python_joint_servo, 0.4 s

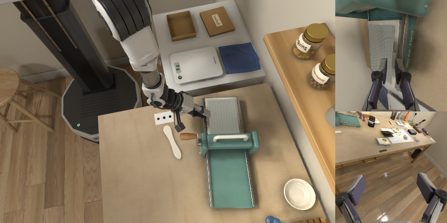R joints 121 16 121 125 -59 -33, 577 -178 345, 66 63 -41, 75 -51 41, 96. L joints 86 24 83 -129 -45 93, 497 583 70, 20 72 -66, -11 -66 -75, 16. Torso joints 822. Camera 817 451 869, -41 0 -91, 17 98 -8
right.servo_j([2.118, 0.288, 2.118, 2.177, -1.037, -0.579])
right.gripper.move(0.096)
left.servo_j([1.496, 0.413, 1.455, -2.245, -0.793, 1.621])
left.gripper.move(0.016)
torso.move(0.822)

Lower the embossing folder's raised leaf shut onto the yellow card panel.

left.servo_j([1.500, 0.397, 1.479, -2.242, -0.807, 1.639])
